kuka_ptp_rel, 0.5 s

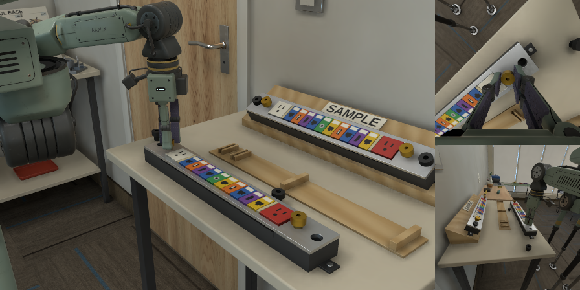R joints -81 99 65 140 -116 -98 -22, 502 44 66, 0 -1 -100, 66 75 0, 22. Torso joints 613. Base. Camera 51 -738 438, 55 73 -40, 80 -61 -2

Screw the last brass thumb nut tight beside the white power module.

PTP_REL {A1 0.12, A2 0.22, A3 0.02, A4 -0.16, A5 -0.27, A6 -0.18, A7 63.90}
GRIP(12.2)
SET_torso({t1 -1.0})
